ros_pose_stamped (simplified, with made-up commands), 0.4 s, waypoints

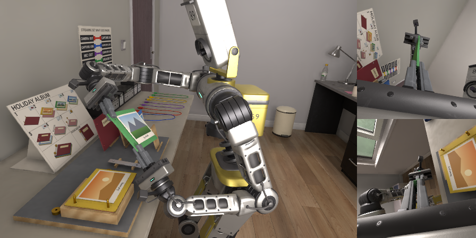R 421 139 280, -47 70 -55, 67 -12 -73, 5. L 331 190 187, 56 -54 63, -68 12 72, 5. Base. Camera 262 888 545, -7 -94 -34, -100 6 4
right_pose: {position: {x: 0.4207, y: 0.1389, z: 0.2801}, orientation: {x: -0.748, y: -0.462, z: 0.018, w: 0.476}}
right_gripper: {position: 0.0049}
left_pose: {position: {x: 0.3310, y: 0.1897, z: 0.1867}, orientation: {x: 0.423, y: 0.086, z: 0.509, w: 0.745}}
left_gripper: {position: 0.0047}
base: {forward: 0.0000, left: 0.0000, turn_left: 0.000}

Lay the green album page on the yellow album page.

right_gripper: {position: 0.0349}
left_pose: {position: {x: 0.3308, y: 0.1898, z: 0.1866}, orientation: {x: 0.423, y: 0.086, z: 0.509, w: 0.745}}
left_gripper: {position: 0.0000}
base: {forward: -0.0002, left: 0.0000, turn_left: 0.000}
